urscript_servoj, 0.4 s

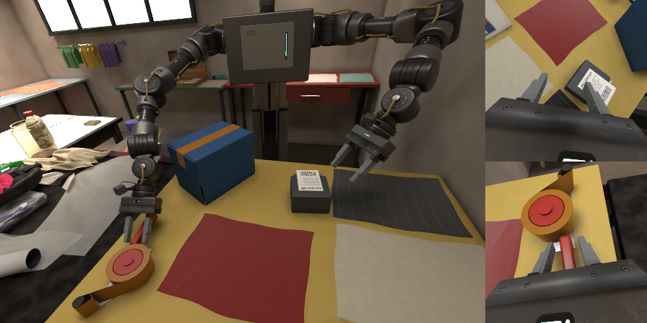R joints 70 30 -105 48 -14 -14 -73, 795 -373 841, 74 -1 -67, -1 -100 0, 46. L joints 96 41 -118 85 -28 18 78, 647 221 982, 26 -58 -77, -91 -42 1, 70. Torso joints 793. Base. Camera 1183 31 1366, -83 -14 -54, -12 99 -8
servoj([1.2160, 0.5271, -1.8350, 0.8376, -0.2456, -0.2413, -1.2713]) # right
rq_move(149) # right
servoj([1.6701, 0.7182, -2.0599, 1.4869, -0.4840, 0.3190, 1.3633]) # left
rq_move(94) # left
set_torso([0.793])
set_base([0.000, 0.000, 0.0000])

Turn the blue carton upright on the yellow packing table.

servoj([1.2896, 0.6040, -1.8609, 1.0124, -0.2930, -0.3157, -1.2251]) # right
servoj([1.6698, 0.7182, -2.0600, 1.4880, -0.4838, 0.3174, 1.3635]) # left
set_base([0.000, 0.000, 0.0001])
